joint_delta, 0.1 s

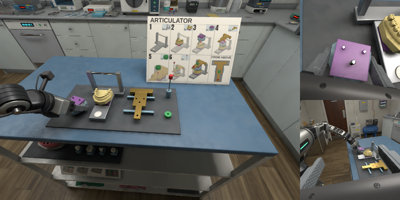R joints 10 64 22 118 -31 74 -53, 318 -222 341, 6 100 -7, 99 -6 12, 110. L joints 83 87 -105 122 -126 36 36, 442 334 30, 62 -18 -76, -27 -96 0, 72. Torso joints 420. Base. Camera 121 8 415, 70 7 -71, 10 -100 0

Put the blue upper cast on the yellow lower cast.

R499500501500500500500500 L507506509510508517503490 B500500500
